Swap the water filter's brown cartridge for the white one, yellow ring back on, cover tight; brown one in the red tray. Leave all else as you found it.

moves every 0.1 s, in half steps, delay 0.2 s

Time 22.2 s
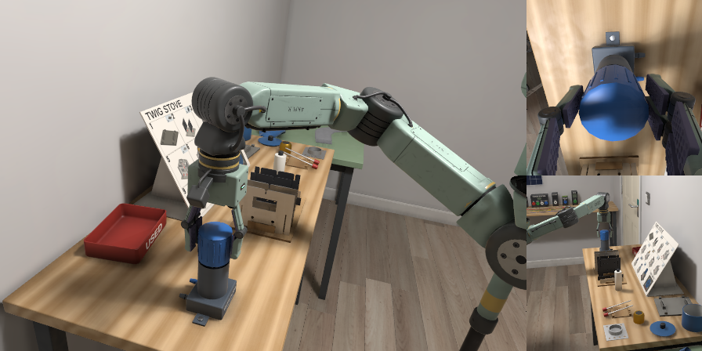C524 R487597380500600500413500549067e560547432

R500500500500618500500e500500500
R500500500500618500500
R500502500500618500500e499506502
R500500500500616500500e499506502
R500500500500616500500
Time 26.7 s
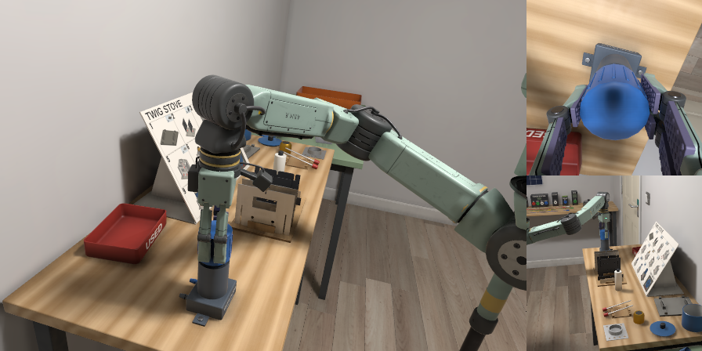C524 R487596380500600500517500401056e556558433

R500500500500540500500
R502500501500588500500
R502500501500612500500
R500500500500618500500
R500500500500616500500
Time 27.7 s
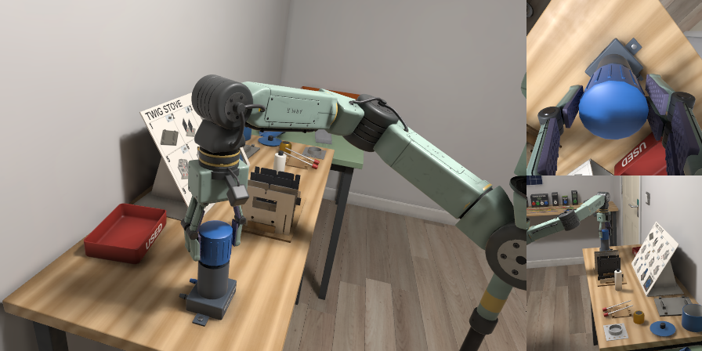C524 R487596380500600500405500468067e559550432

R500500500500616500500e503494499
R500500500500614500500
R500500500500616500500e499504502
R500500500500614500500
R500502500500616500500e502498501
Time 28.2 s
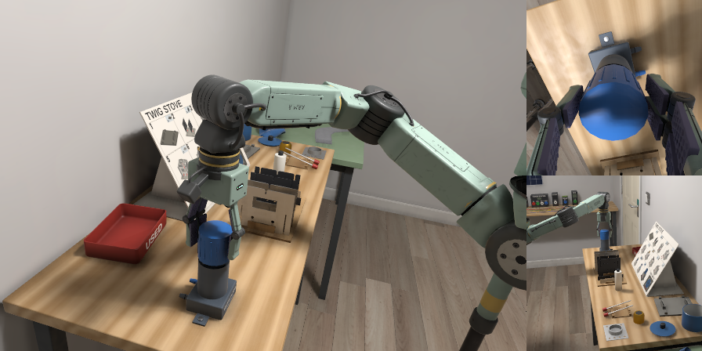C524 R487596380500600500425500566067e560547432

R500498500500614500500e500500500
R500500500500614500500e500500500
R500500500500618500500e497508501
R500500500500616500500
R500500500500614500500e503494499
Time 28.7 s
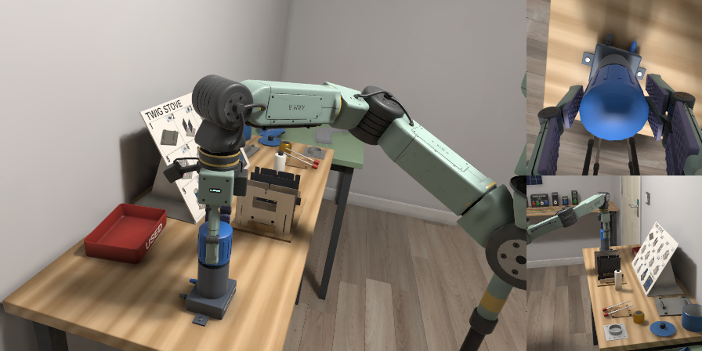C524 R487596380500600500520500598067e560547432

R500498500500616500500e499504502
R500500500500616500500
R500502500500616500500e497506501
R500500500500616500500e499502502
R500502500500614500500
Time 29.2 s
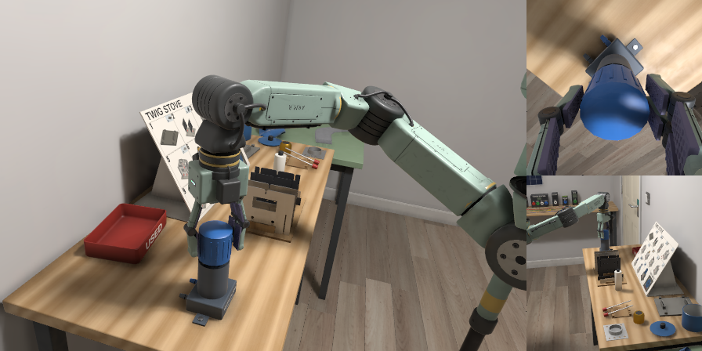C524 R487596380500600500595500533067e560547432

R500500500500608500479
R500498500500574500500
R500498500500522500500
R500500500500462500500
R500500500500418500500
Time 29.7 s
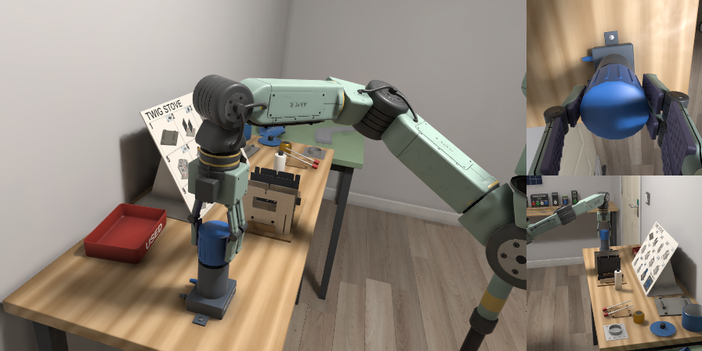C524 R487596380500600500593500463057e561544431

R500500500500396500500
R500500500500392500500
R500498500500390500500e489532507
R500498500500392500500
R500498500500392500500
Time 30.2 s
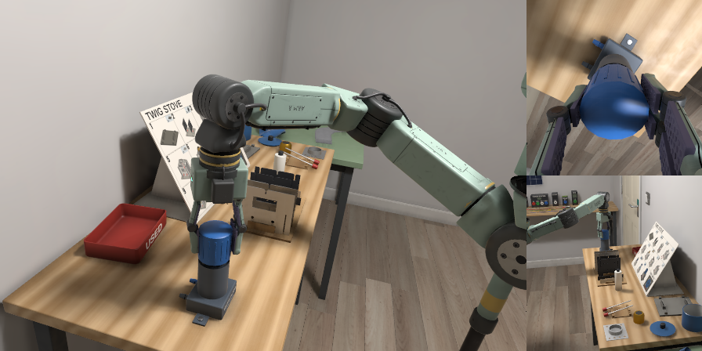C524 R487596380500600500589500546056e559550433

R500498500500392500500
R500498500500392500500
R500498500500392500500
R500496500500392500500
R500496500500392500500e502498501
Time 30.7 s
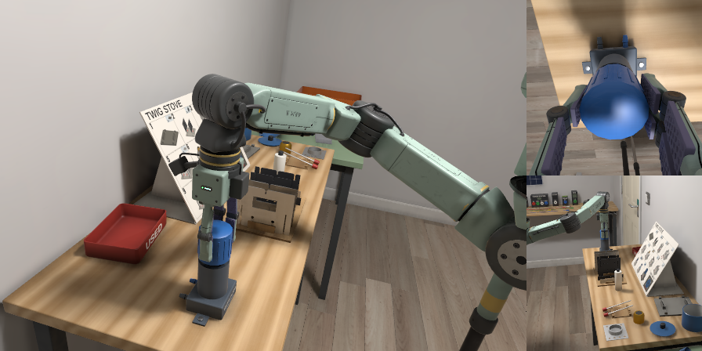C524 R487596380500600500513500599056e557556433

R500496500500390500500
R500496500500392500500
R500496500500394500500e498504499
R500494500500392500500e503486497
R500494500500390500500
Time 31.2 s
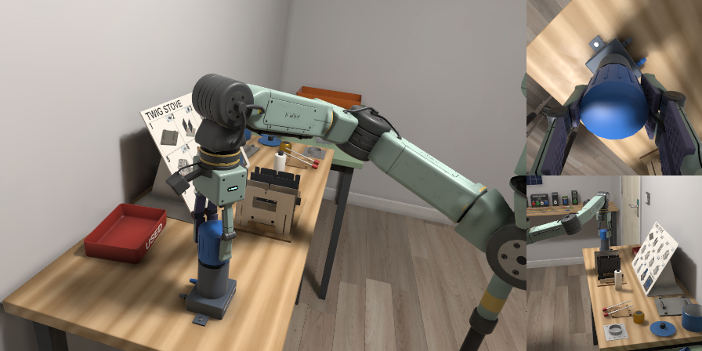C524 R487596380500600500426500567056e556557433

R500494500500400500500
R500500500500436500500
hold
R500500500
R500500500500500500500
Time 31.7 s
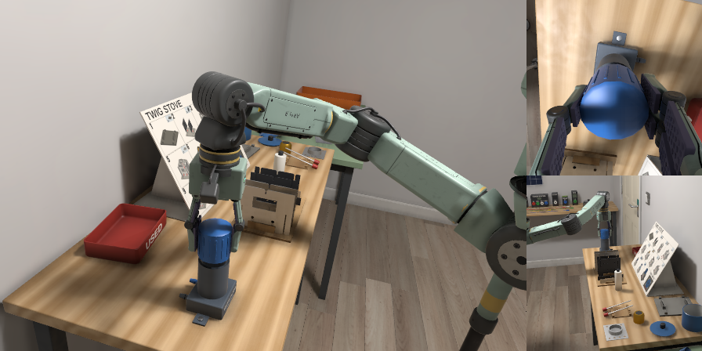C524 R487595380500600500400500505056e556558433

R500500500
R500496500
R500476500
R500452500
R502434507
R502428518500504500500
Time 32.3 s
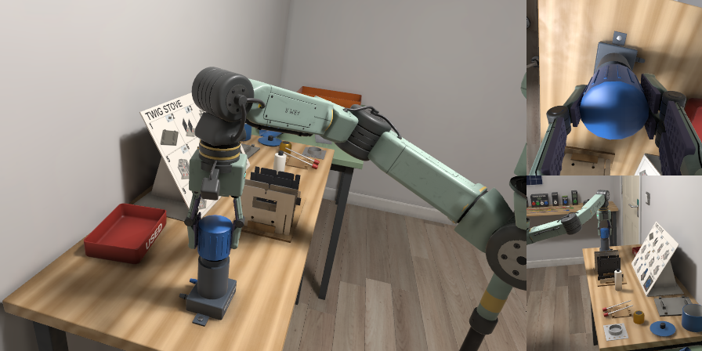C524 R487590380500600500400500505056e556555432

R504448550500510500500
R508476581500518500500
R509496601500522500500
R510508605500524500500
R508530594501526498500
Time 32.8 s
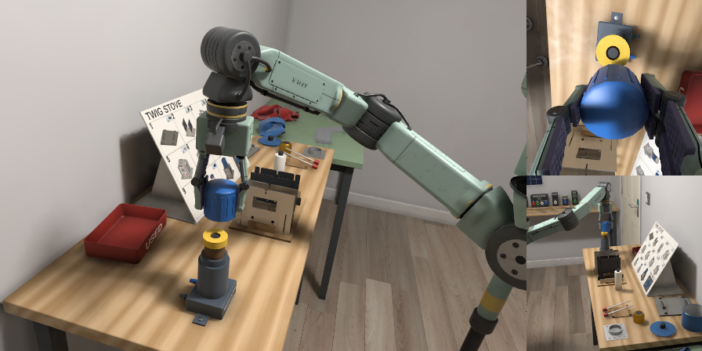C524 R488580392499600499401499514056e560550434

R504556580501528498500
R503582552500526500500
R502598524502524501500e526530530
R500604506502522501500e519516519
R499604502500520500500e510520514
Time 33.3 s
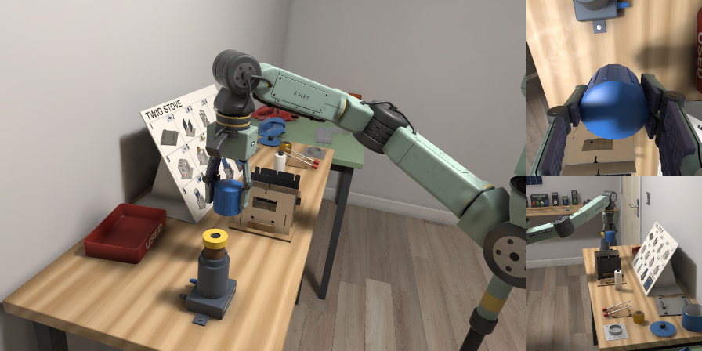C524 R490596412500600500408500538056e570558446

R500598500e507540517
R500590500e502542513
R500568500e501532509
R501546498
R500524500
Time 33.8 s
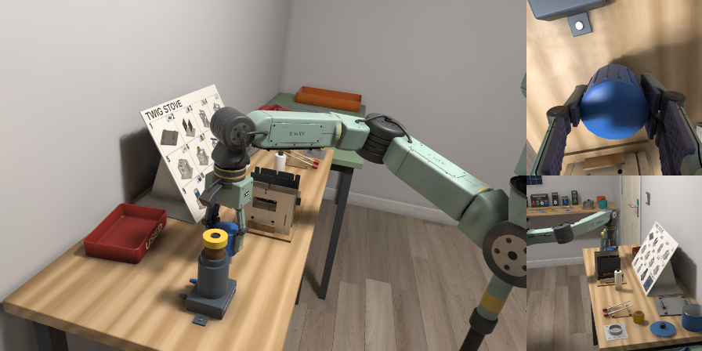C524 R490620412500600500411500546056e572565449

R500512500500502500516
R500504500
R500502500500500500500
R500496500
hold
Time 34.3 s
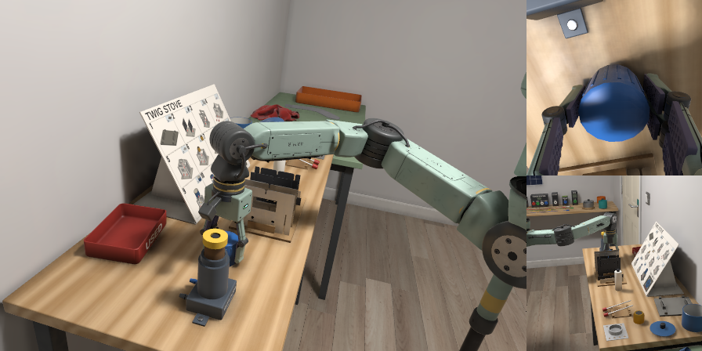C524 R490623412500600500412500547070e572567450

hold
hold
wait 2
R500476500
R500450500500500500485
R500422500500504500500
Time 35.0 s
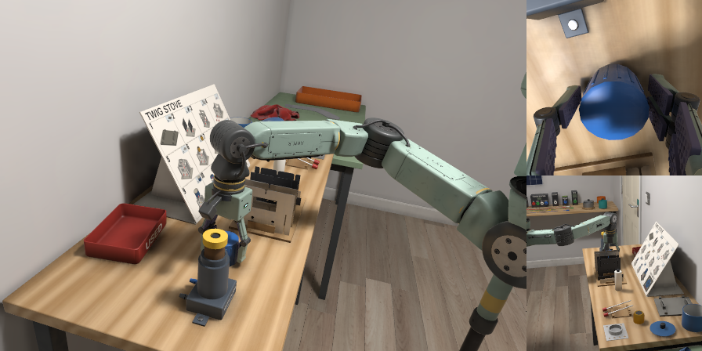C524 R490621412500600500412500547072e572566449

R500406500500510500500
R501394498500516500500
R500392494500522500500
R498402476500526500500
R496416452500528500500
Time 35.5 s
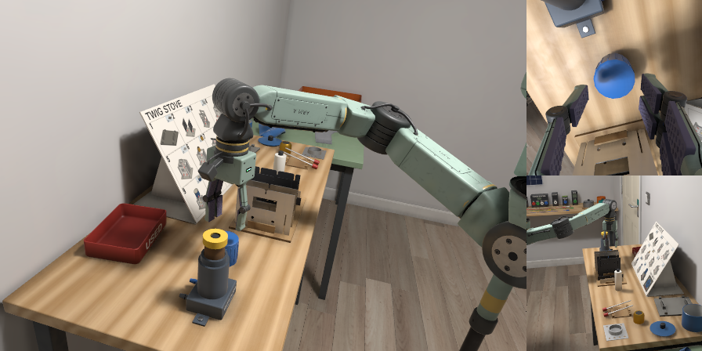C524 R490597411499600500417500556057e572554446

R494446421501528498500
R493474404501526498500
R491494397500524500500
R491500404500522500500
R493502423500516500500
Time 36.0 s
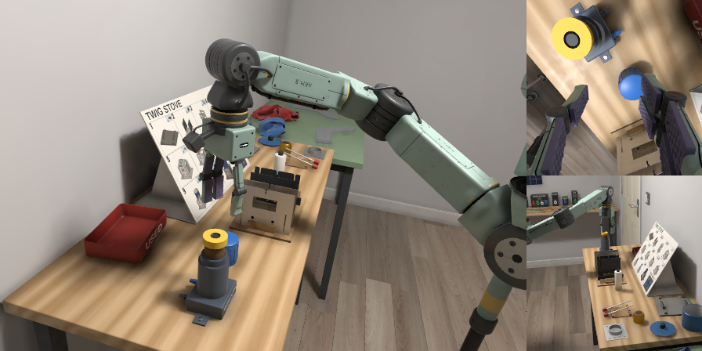C524 R488584392500600500433500574057e565545435

R494502443500510500500
R499502472499506502500
hold
R500500500
hold
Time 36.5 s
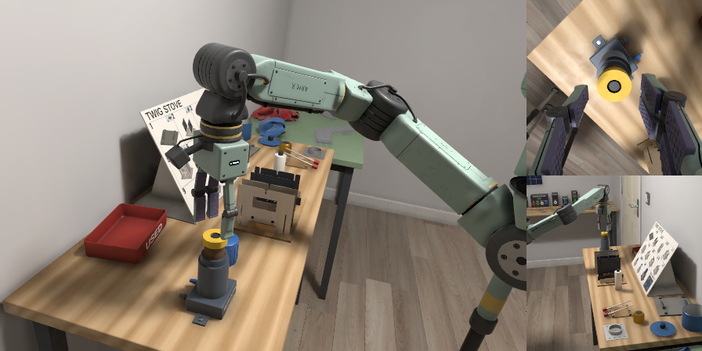C524 R487585379499600500440499580057e560544429

hold
hold
R500514500
R500528500
R500534500
R500526500500500500482
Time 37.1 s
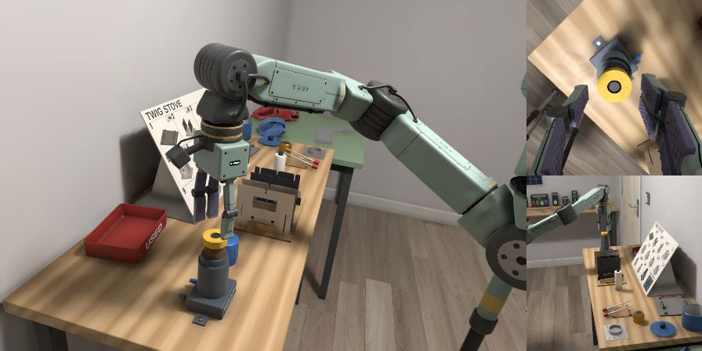C524 R487587379499600500440500580057e560545430

R502516501
hold
hold
hold
R500478500
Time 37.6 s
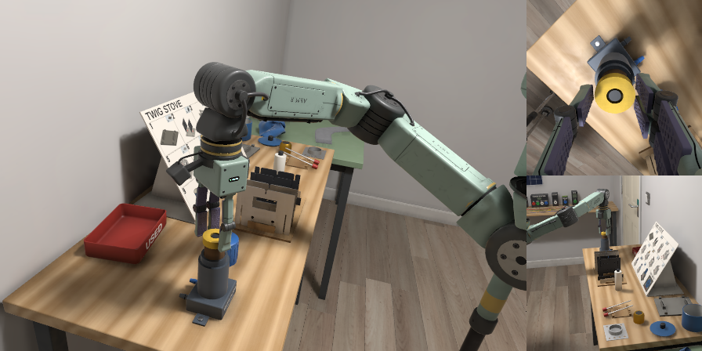C524 R487591380499600500440500580041e560546431

R506456502
R529452514
R554466527
R577484542
R590500546
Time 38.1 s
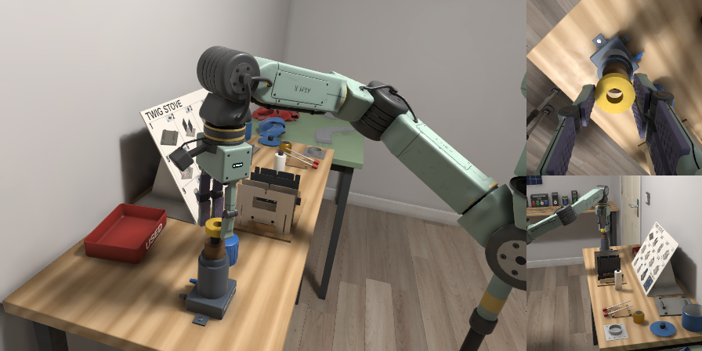C524 R491584381499600500440499580041e565543434

R590524546
R579548540499500497500
R554578527
R527598514
R511610504
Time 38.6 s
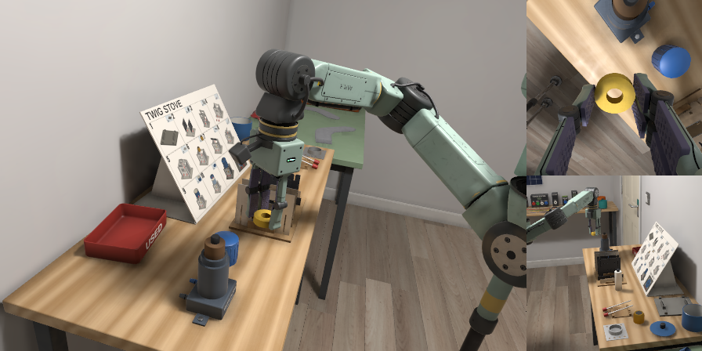C524 R512589392499600500440499580041e583546448

R502606501
R501602498
R501590498
R501572498
R500548500
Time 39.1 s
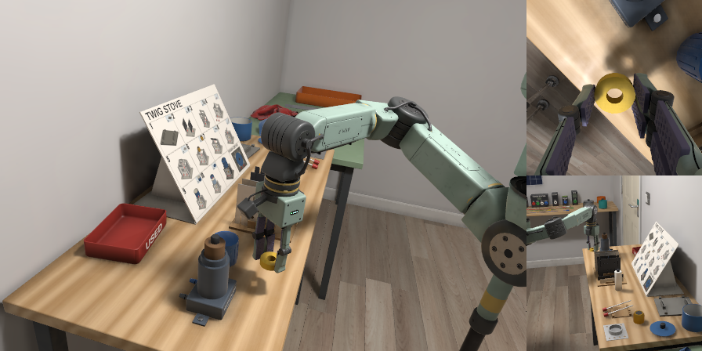C524 R514616393500600500440500580041e582558453

R500526500
R500512500500500500516
R500502500
hold
R499498502
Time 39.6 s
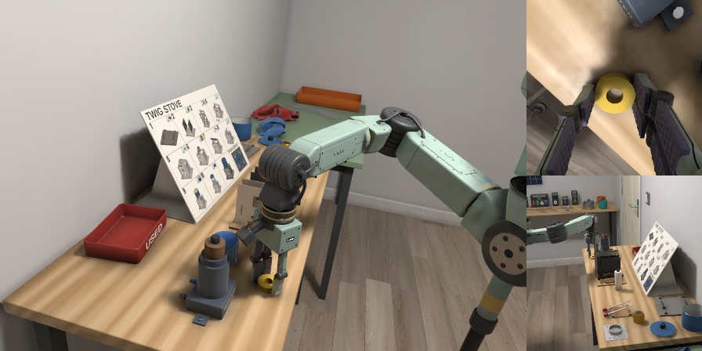C524 R514626393500600500440500580045e581561453

hold
hold
hold
R500474500501502503500
R500448500500506506500
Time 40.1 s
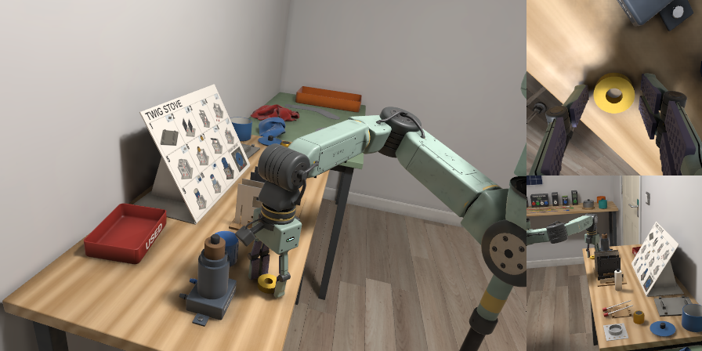C524 R514625393500600500440500580057e581561454

R498430499499514515500
R497424501498520523500
R498420499498524529500
R498420499496526528500e545474509
R498420499494526530500e537502515
